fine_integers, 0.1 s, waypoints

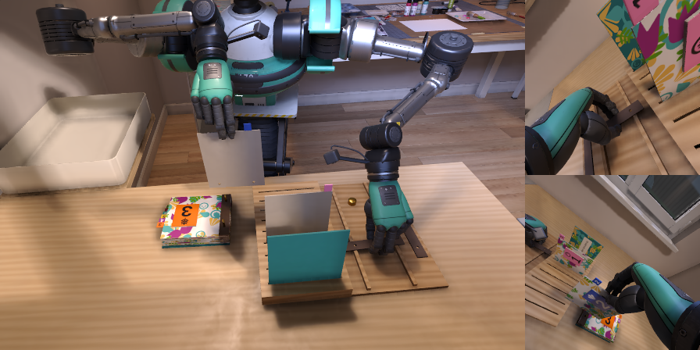R 451 8 230, 9 4 -100, 98 18 10, 0, tips 15 41 124, 23 54 125, 6 53 126, -9 40 59, -21 41 53. L 540 321 25, 1 0 -100, -98 -21 -1, 17, tips 15 -31 124, 24 -64 125, 7 -63 125, -10 -40 58, -21 -40 53. Base. Camera 990 154 570, -76 -11 -64, -12 99 -3
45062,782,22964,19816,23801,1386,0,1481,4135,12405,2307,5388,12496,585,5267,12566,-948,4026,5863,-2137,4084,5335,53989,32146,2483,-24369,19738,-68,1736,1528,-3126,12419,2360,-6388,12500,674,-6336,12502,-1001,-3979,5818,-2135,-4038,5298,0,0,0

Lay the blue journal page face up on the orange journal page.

47479,-2690,23362,22560,23835,762,71,1636,5765,11763,2180,4669,12285,532,4393,12144,-1049,4149,5620,-2127,4156,5197,53966,32131,2880,-24448,19627,-63,326,1674,-4469,12045,2275,-5858,12344,626,-5699,12243,-1013,-4032,5702,-2127,-4129,5112,-24,33,0
